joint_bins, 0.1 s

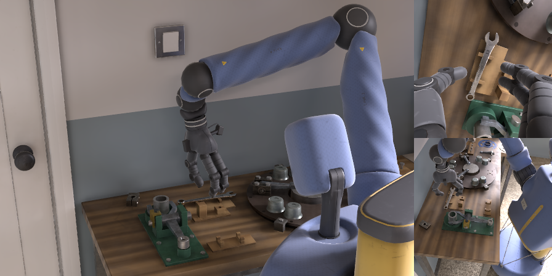R joints 150 29 -128 117 -74 49 -8, 590 -185 57, -12 -11 -99, -98 16 10, 62, tips 0 -42 173, 15 42 174, -15 43 174. Torso joints 314. Camera -588 951 877, 67 -64 -38, -70 -72 -1

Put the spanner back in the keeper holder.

132 127 129 127 124 133 125 120 128 128 128 128 128 128 128 128 128 128
